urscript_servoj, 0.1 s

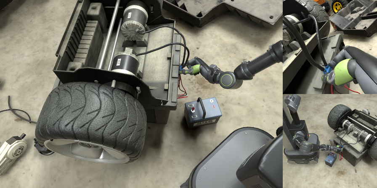R joints 137 49 12 128 -10 45 38, 533 -124 316, 61 70 -37, 69 -70 -17, 9, tips 16 32 114, 19 64 112, 7 51 61, -12 48 55, -26 45 51. Torso joints 135. Camera 172 295 1119, 42 -23 -88, -63 -77 -10
servoj([2.3892, 0.8499, 0.2163, 2.2399, -0.1749, 0.7921, 0.6610])
rq_move(228)
set_thumb([0.016, 0.032, 0.114])
set_index([0.019, 0.064, 0.112])
set_middle([0.007, 0.051, 0.061])
set_ring([-0.012, 0.048, 0.055])
set_little([-0.026, 0.045, 0.051])
set_torso([0.135])

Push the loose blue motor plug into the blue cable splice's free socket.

servoj([2.3858, 0.8482, 0.2186, 2.2387, -0.1740, 0.7923, 0.6617])
rq_move(255)
set_thumb([0.018, 0.045, 0.110])
set_index([0.020, 0.057, 0.111])
set_ring([-0.012, 0.047, 0.055])
